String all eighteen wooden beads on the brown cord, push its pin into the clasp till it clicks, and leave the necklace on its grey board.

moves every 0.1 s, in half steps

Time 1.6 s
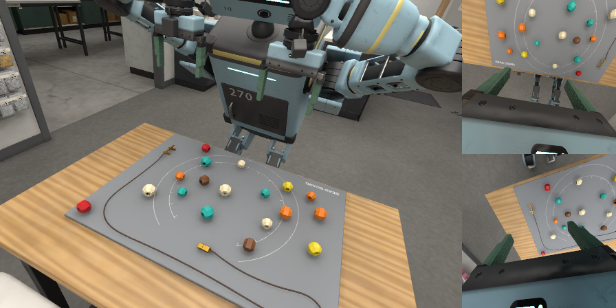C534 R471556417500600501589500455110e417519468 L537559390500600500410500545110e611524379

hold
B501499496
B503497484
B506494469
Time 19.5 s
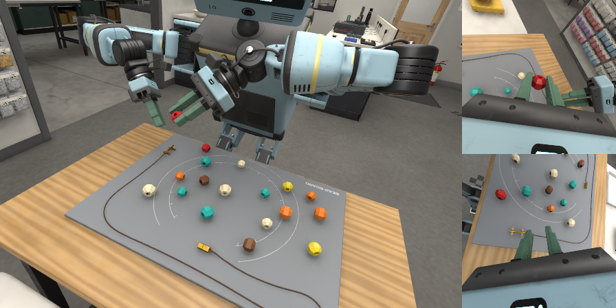C534 R459597415544581461503455411026e384553494 L474570383424559474451475584026e590531380

R508522516501446551500e523466436
R507520514505444549500
R506520515508442546500
R505520513511440541500
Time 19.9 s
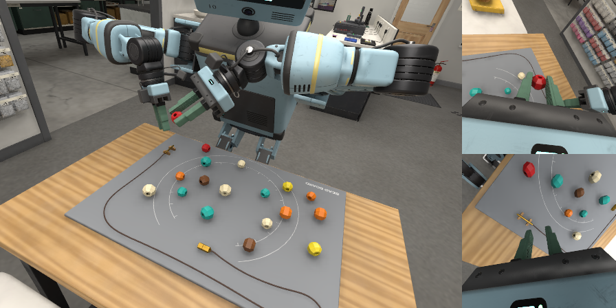C534 R461601418524595479555469422026e389547480 L474571383424559474451475584026e590531380

R505522513514438539500
R505526513518438536500e542478434
R506532515518442532500
R506544511511462519500
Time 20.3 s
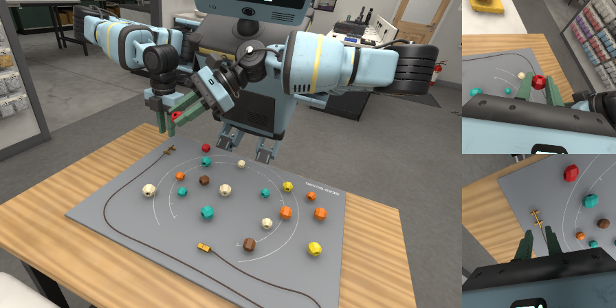C534 R462607421503600498589496455026e397543466 L474571383424559474451475584026e590531380

R507550506505486507500
R503536503
R503514501
hold
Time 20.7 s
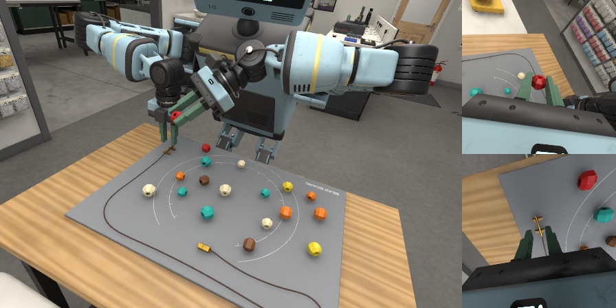C534 R462614422500600500592500460026e398547463 L473570383424559474451475584026e590531380

hold
hold
R494504483500498500500
R489510466500496500500
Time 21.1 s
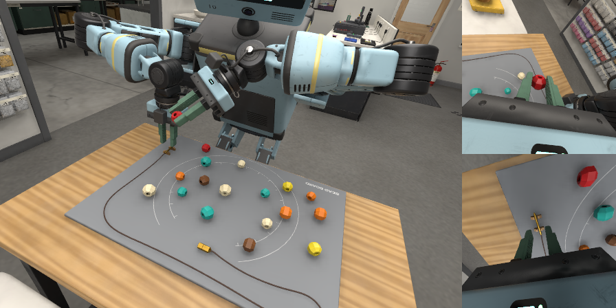C534 R462615420500600500592500461026e398547463 L474570383424559474451475584026e590531380

R490522467500494500500
R494532477500494500500
R496530489500496500500
R499524496500496500500 L500500500
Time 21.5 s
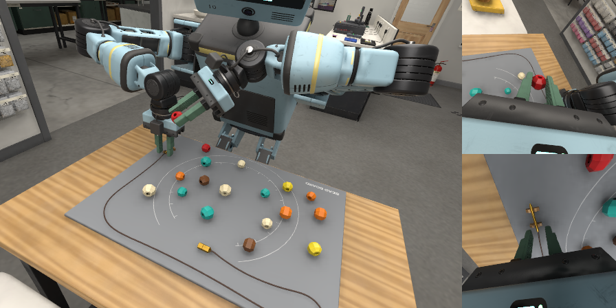C534 R460621416500600500594500465026e399551461 L474570383424559474451475584026e590531380

R500514500
R500508500500500500474
hold
hold
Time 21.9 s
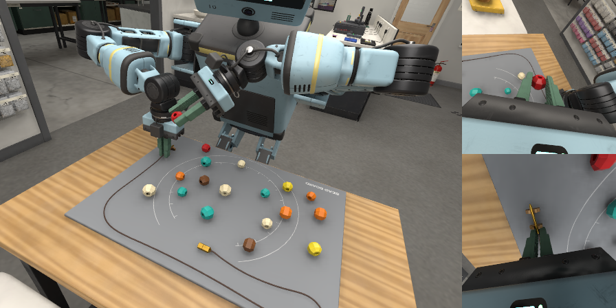C534 R460623416500600500594500465004e399552460 L473570383424559474451475584026e590531380

hold
R504494499
R502472499e498478505
R499446498497504497500e495466510
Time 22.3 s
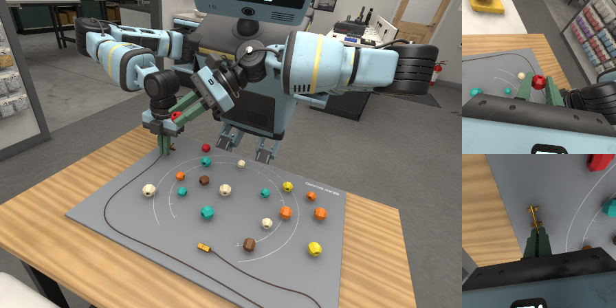C534 R460619415500600500594500465004e399550461 L474570382424559474451475584026e590531380

R499446496491526486500
R497458492485548476500
R497470492484558468500
R499476492485560465500
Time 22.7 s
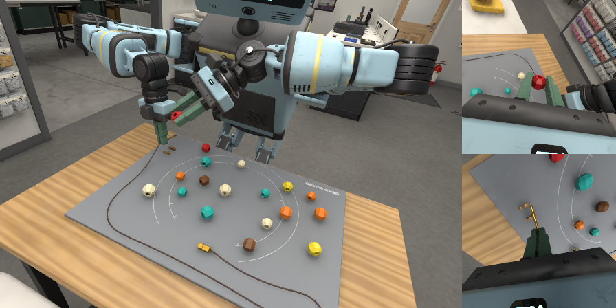C534 R460610414517598486573478435004e393549470 L474571383424559474451475584026e590530380

R499478492488558462500e468514559
R499476492492556460500
R497476491493554458500
R497478491496552455500
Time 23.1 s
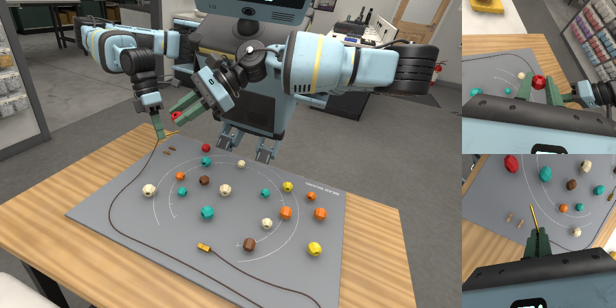C534 R459605412535588469530458415004e387553483 L474570383424559474451475584026e590531380

R497476491500550453500
R497476492501548451500
R495476491505546449500e486518554
R493478492508544446500e488516554
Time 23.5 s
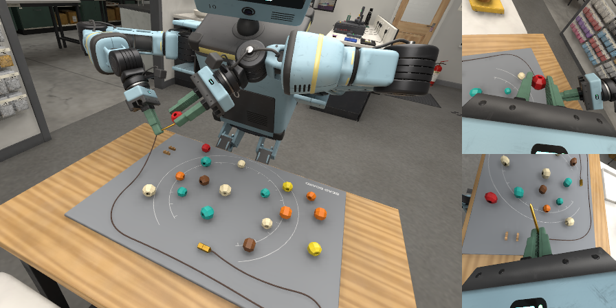C534 R458599410552572454481458411004e384558495 L474570383424559474451475584026e590531380

R492476490510540445500e493518545
R495476491511538443500e493520545
R492476490513534442500
R491480493514530439500
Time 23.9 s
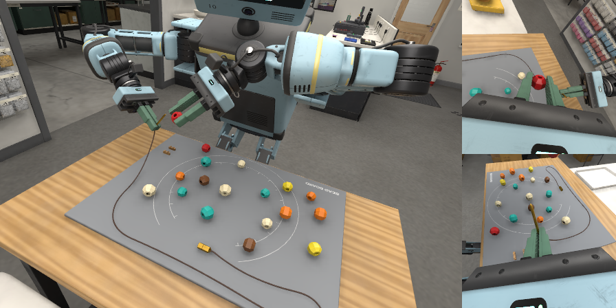C534 R457594408565551443443483420004e382562504 L474571383424559474451475584026e590531380

R490476491516528439500
R490476489518524438500 L497500503
R490476489517520436500 L480498520
R490476489519516436500 L459496540
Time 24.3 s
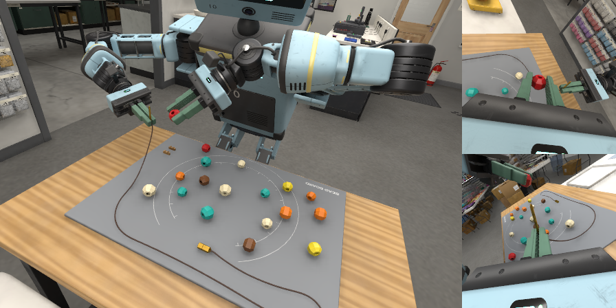C534 R454589406572526436431525432004e382569510 L471570386424559474452475584026e588530380

R488476490521512435500 L440494563e422482503
R491476486519508436500 L431494572e407478508
R496480484515506448500 L438498557e421484510
R505486483512502462500 L450506533
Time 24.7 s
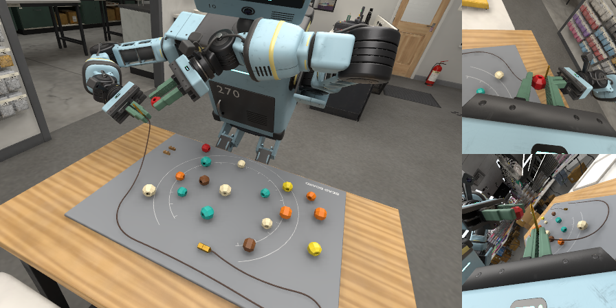C534 R453585402574503433445560442004e384579511 L457570399424559473451475584026e570526381

R509492488505500479500 L469508514
R506496493502500493500 L484508504
L494504500
L497502499
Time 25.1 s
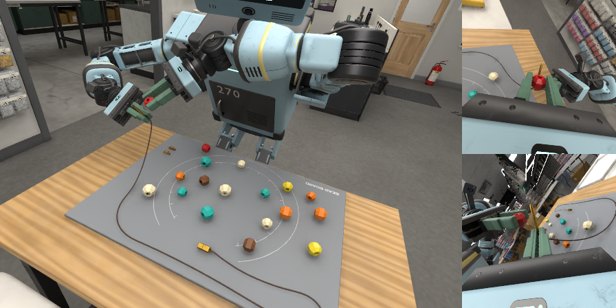C534 R454584401575500433449565443004e385582509 L454571400424559474451475584026e565527382

hold
hold
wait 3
L492486490
L480474482
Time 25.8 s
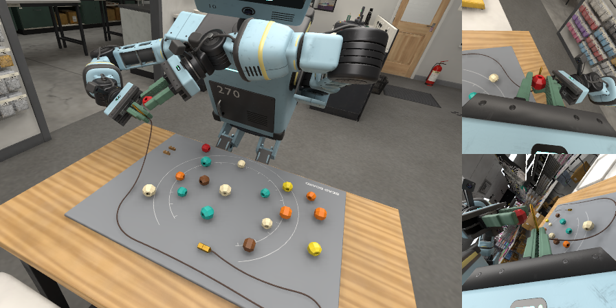C534 R454584401575500433449564443004e385582509 L452569398424559474451475584026e564527382

L467472474
L457476469
L459494477e471496508
L469512486e474504505
